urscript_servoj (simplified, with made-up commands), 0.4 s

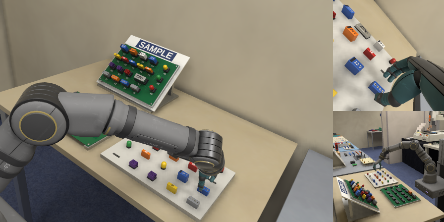R joints 36 29 -10 80 41 49 -66, 500 -306 40, 1 0 -100, 100 0 1, 34, tips 13 16 104, 20 63 105, 5 62 105. Torso joints 428. Base. Camera -52 -471 581, 74 43 -52, 57 -81 14
servoj([0.6312, 0.5102, -0.1814, 1.4045, 0.7202, 0.8570, -1.1438])
rq_move(146)
set_thumb([0.013, 0.016, 0.104])
set_index([0.020, 0.063, 0.105])
set_middle([0.005, 0.062, 0.105])
set_torso([0.428])
set_base([0.000, 0.000, 0.0000])

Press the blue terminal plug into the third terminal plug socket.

servoj([0.6357, 0.5382, -0.1708, 1.4264, 0.7327, 0.8211, -1.1709])
rq_move(182)
set_thumb([0.013, 0.022, 0.104])
set_index([0.020, 0.057, 0.105])
set_middle([0.005, 0.057, 0.105])
set_base([0.000, 0.000, 0.0001])
